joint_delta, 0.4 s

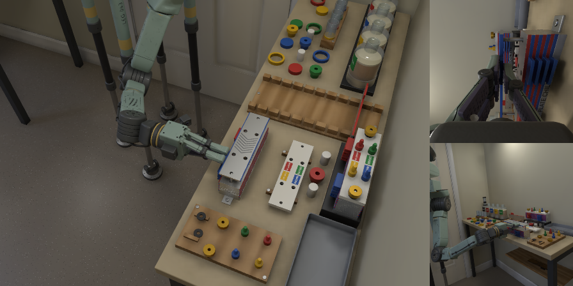R joints 102 28 -62 108 100 -60 34, 720 -252 87, 90 45 0, 0 0 -100, 4. Torso joints 593. Base. Camera 1169 -644 889, -48 40 -78, 65 76 -1

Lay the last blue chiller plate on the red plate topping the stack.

R511520479504477496525496 B500500500
